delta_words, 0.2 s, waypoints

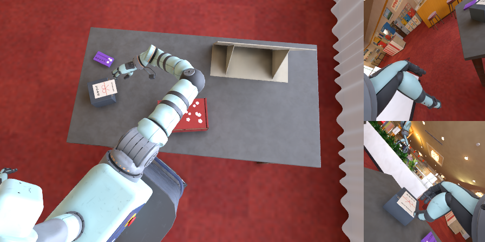R -307 961 420, -51 85 -15, -82 -53 -23, 28, tips 13 19 104, 18 59 105, 3 60 105. L -688 903 -48, 0 100 0, 58 0 -81, 73, tips 12 4 104, 17 -80 107, 3 -83 105. Base. Camera 1886, -2 98 21, 100 2 0

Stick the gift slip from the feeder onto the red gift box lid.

R left 3 down 11 near 1 tipnear 1 tipleft 5 open 1t500500500i500500499m500500500 L right 0 tipaway 0 open 1t500501499i501496499m500500500 B500500500
